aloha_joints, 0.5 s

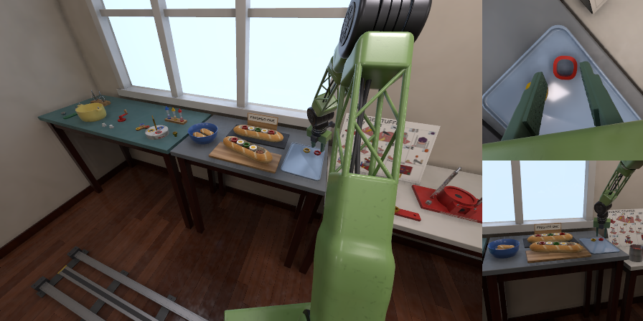R joints 17 36 106 -30 25 65, 834 -292 38, 19 -28 -94, -83 -56 0, 43. Torso joints 546. Base. Camera 26 188 620, 78 -6 -62, -7 -100 0
[0.298, 0.624, 1.855, -0.525, 0.437, 1.131, 0.42, 0.546, 0.000, 0.000, 0.000]

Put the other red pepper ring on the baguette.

[0.301, 0.645, 1.847, -0.557, 0.444, 1.217, 0.42, 0.547, 0.000, 0.000, 0.000]
